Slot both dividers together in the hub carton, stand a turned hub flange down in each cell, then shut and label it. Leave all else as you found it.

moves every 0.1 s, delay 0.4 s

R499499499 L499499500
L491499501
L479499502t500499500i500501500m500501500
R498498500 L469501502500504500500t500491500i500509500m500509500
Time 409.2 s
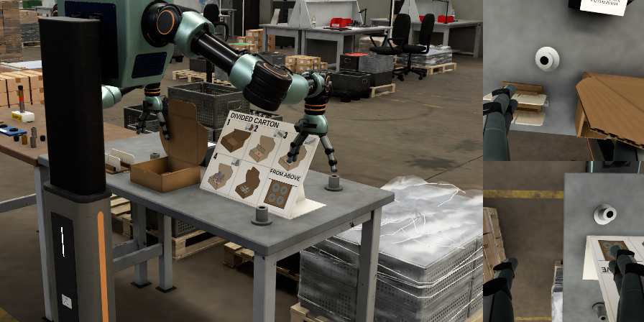C517 R554635698500600500424500565126t500425646i512574647m488574647e516568629 L417650845500600500576500435126t500575645i512426647m488426647e365609786

L463502502501510500500t500488500i500512500m500512500
L465504501501517499500t500489500i500511500m500511500
L472505499501525499500t500491500i500511500m500511500
L477506497501530500500t500493500i500511500m500511500
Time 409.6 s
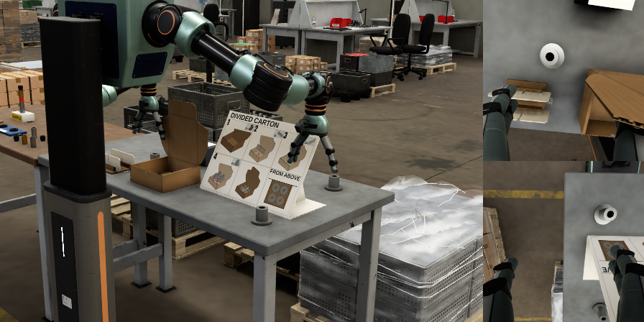C517 R554635698500600500424500565126t500425646i512574647m488574647e516568629 L411650845500600500575500434126t500574646i512427647m488427647e361609787

L480506496501531501500t500494500i500511500m500511500
L481506495502531500500t500494500i500511500m500511500
L481506495502532500500t500494500i500511500m500511500
L480506496501532500500t500493500i500511500m500511500
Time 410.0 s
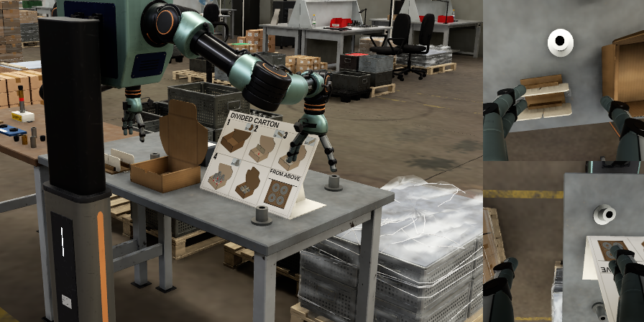C517 R553635698500600500424500565126t500425646i512574647m488574647e516568629 L397652845500600502552501414102t500561646i512441647m488441647e343604788

L480506496501531500500t500492500i500511500m500511500
L480507496501532500500t500491500i500512500m500512500
L481507496501532500500t500491500i500512500m500512500
L481506496502531499500t500491500i500512500m500512500
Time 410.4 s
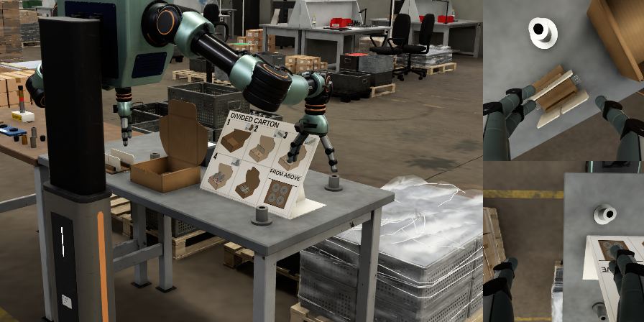C517 R554635698500600500424500565126t500425646i512574647m488574647e516568629 L390655843501600504507504400082t500554646i512454647m488454647e332599787

L481506496502530499500t500491500i500511500m500511500
L483505496501525500500t500489500i500506500m500506500
L487504497501519500500t500488500i500505500m500505500
L492502498501512500500t500487500
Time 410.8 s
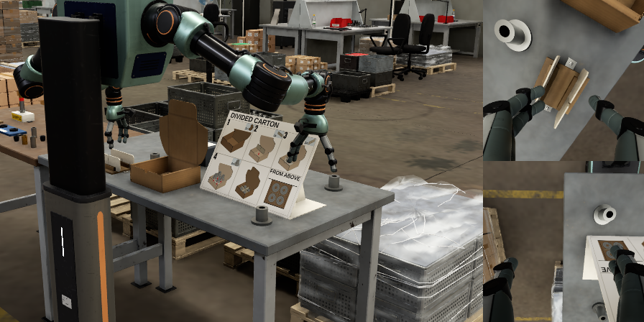C517 R553635698500600500424500565126t500425646i512574647m488574647e516568629 L381658842503600505460506409059t500544646i512467647m488467647e321592787

Lt500496499i500505499m500505499
Lt500489496i500510497m500510497
Lt500497500i500499500m500499500
Li500497500m500497500
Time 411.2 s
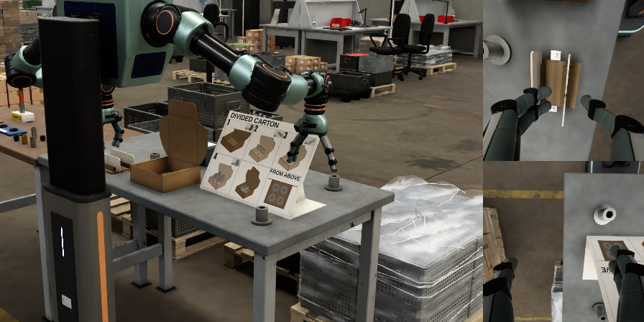C517 R553635698500600500424500565126t500425646i512574647m488574647e516568629 L375661840505600506431508428038t500531646i512476647m488476647e313583788

Li500495501m500495501
hold
L498499499
hold
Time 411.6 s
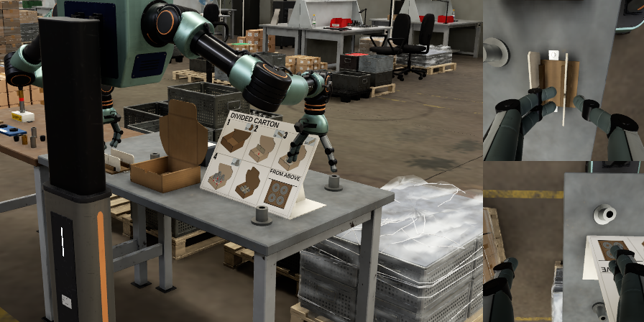C517 R553635699500600500424500565126t500425646i512574647m488574647e516568629 L375661840505600506430508429024t500523645i512481646m488481646e312582788

hold
L499500500t500498499
R499499499 L496509504t500494499i500504500m500504500
L494519507
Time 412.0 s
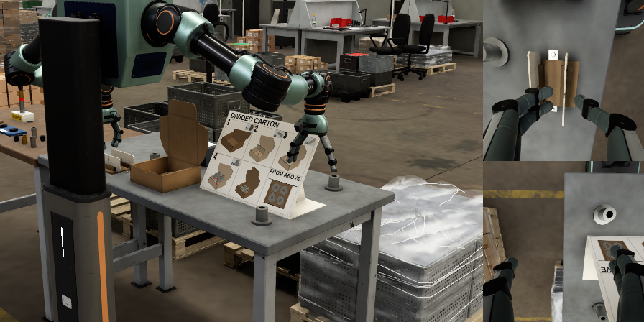C517 R553635699500600500424500565126t500425646i512574647m488574647e516568629 L374661840505600506430507429029t500524646i512478646m488478646e312581788

L495522505t500495500
L497520501t500496500i500504500m500504500
L499518500500500500500i500504500m500504500
L499515499i500504500m500504500
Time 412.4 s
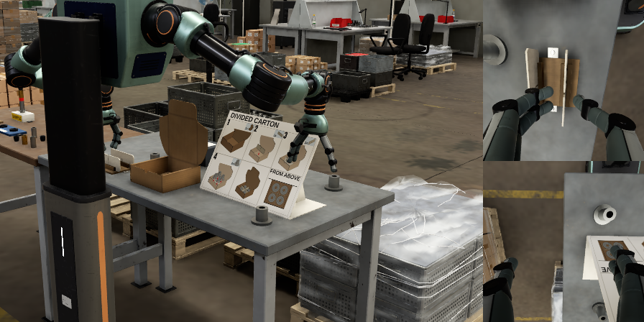C517 R553635698500600500424500565126t500425646i512574647m488574647e516568629 L373663842505600506430507429025t500521645i512479646m488479646e313583788

L499508499t500499500i500501500m500501500
L499502499t500496499i500502499m500502499
Lt500499500i500501500m500501500
Lt500497499i500502499m500502499
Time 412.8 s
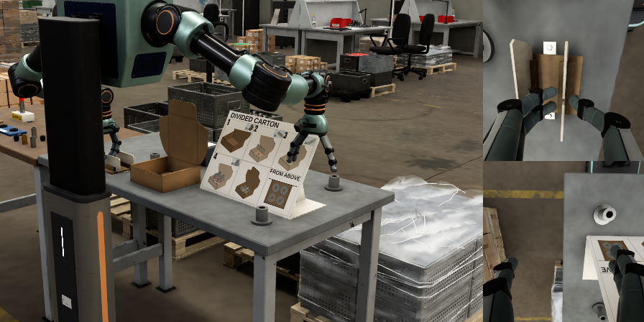C517 R553635698500600500424500565126t500425646i512574647m488574647e516568629 L373672843505600505430507429015t500516645i512483646m488483646e318590784

Lt500497501i500503501m500503501
Li500503501m500503501
Lt500497501i500503501m500503501
Lt500495500i500505500m500505500
Lt500495500i500505500m500505500
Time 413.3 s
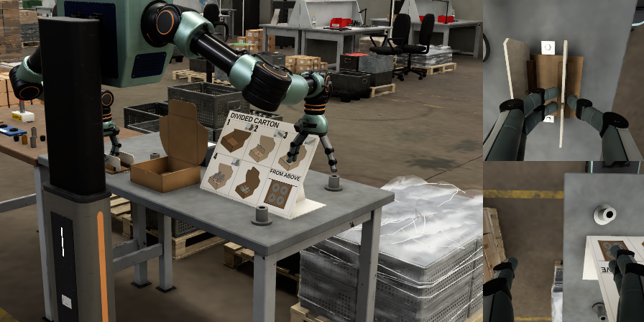C517 R553635698500600500424500565126t500425646i512574647m488574647e516568629 L373674842505600505430507429010t500513645i512486646m488486646e319592782

Lt500495500i500505500m500505500
Lt500499500i500501500m500501500
Lt500496497i500503498m500503498
hold
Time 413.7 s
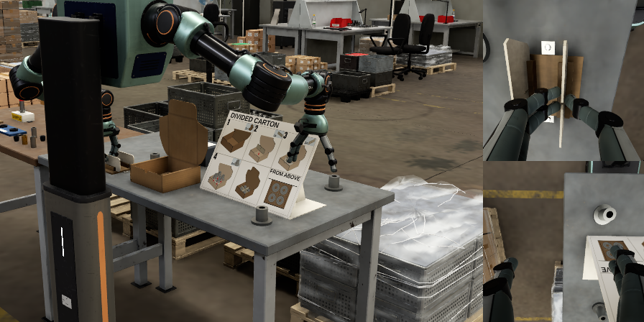C517 R553635698500600500424500565126t500425646i512574647m488574647e516568629 L373674842505600505430507429002t500509646i512490647m488490647e319592782

Lt500494497i500505498m500505498
hold
hold
L500490500
L500480500
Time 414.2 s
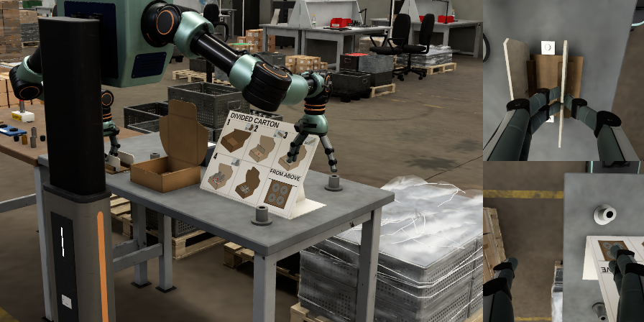C517 R553635698500600500424500565126t500425646i512574647m488574647e516568629 L372674842505600505430507429000t500508645i512491647m488491647e319592782

L499476500
L499474499
L500468498500499499500
L504463495
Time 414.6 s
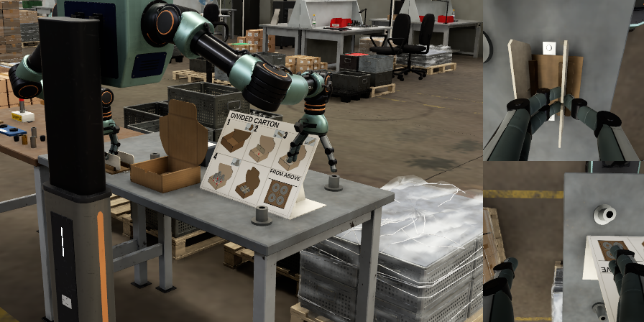C517 R553635698500600500424500565126t500425646i512574647m488574647e516568629 L373671843505600505430507429000t500508645i512492647m488491647e318591783

L517470483499499500500
L530482470499498500500
L537489463
L538492461500498500500
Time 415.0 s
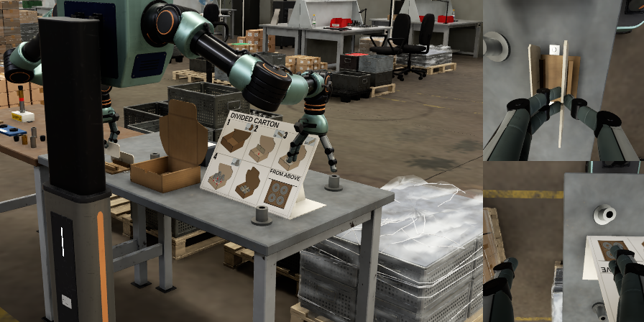C517 R553635698500600500424500565126t500425646i512574647m488574647e516568629 L373658842506600506430508429000t500508645i512492647m488491647e311579790

L537493463500498500500
L535494465500498500500
L533495468500498500500
L531495469500498500500
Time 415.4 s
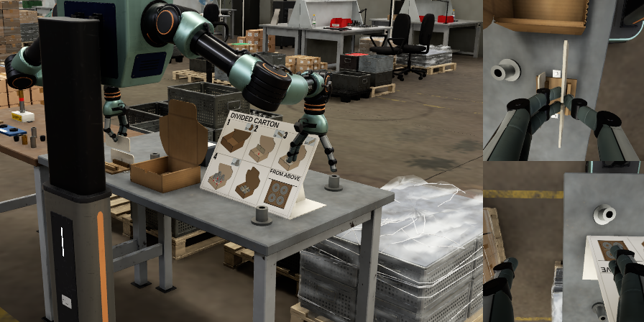C517 R553635699500600500424500565126t500425646i512574647m488574647e516568629 L384651832506600505432508427000t500508645i512492647m488492647e313584787

L529496471500498500500
L524496476
L515497483
L506499492
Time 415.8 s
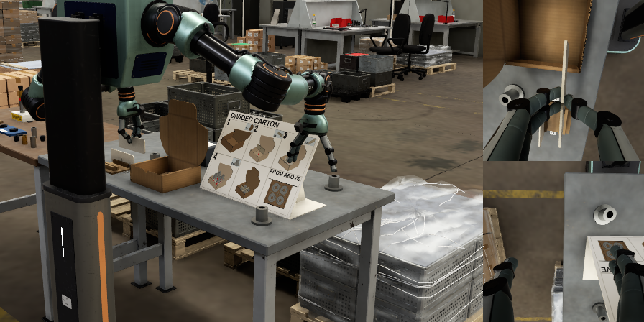C517 R553635698500600500424500565126t500425646i512574647m488574647e516568629 L400649817506600506434508425000t500508645i512492647m488491647e334607768

hold
L498500501499499500500
hold
L499500500500500500500
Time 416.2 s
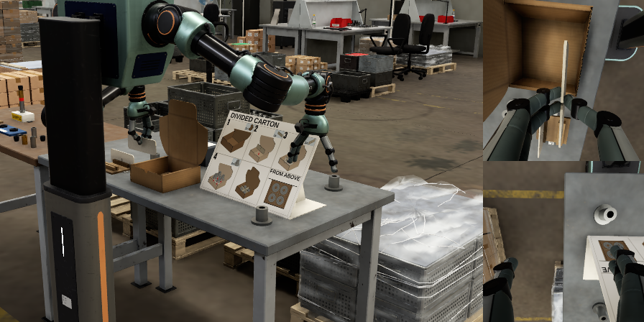C517 R554635698500600500424500565126t500425646i512574647m488574647e516568629 L411647806506600506435508424000t500508645i512492647m488491647e356615749

B500496498
B501485491
B501472483
B501465479
